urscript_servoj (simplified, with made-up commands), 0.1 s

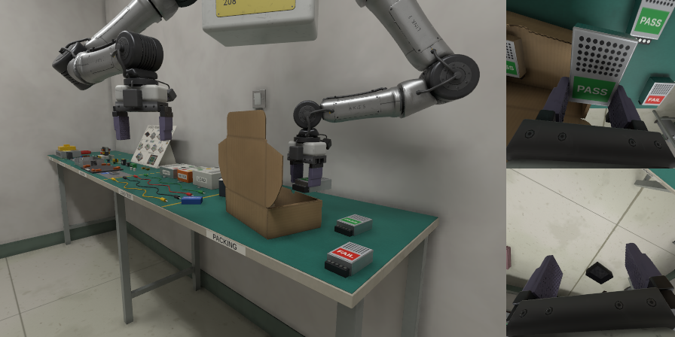R joints 24 48 -64 129 41 -93 62, 295 -195 263, 0 0 -100, -12 99 0, 90. L joints 2 41 -86 123 4 -82 46, 74 142 137, 1 0 -100, 65 76 0, 56. Torso joints 672. Base. Camera 838 205 292, -95 -26 -16, -27 96 0
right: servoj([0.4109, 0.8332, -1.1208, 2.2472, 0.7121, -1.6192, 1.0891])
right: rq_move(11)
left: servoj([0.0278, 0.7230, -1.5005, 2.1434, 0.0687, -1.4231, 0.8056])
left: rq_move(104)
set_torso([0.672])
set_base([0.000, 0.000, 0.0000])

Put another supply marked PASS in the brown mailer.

right: servoj([0.2827, 0.8903, -1.1481, 2.3027, 0.5957, -1.5521, 1.0976])
left: servoj([0.0153, 0.5908, -1.5340, 2.1012, 0.0386, -1.5087, 0.7929])
left: rq_move(134)
set_torso([0.671])
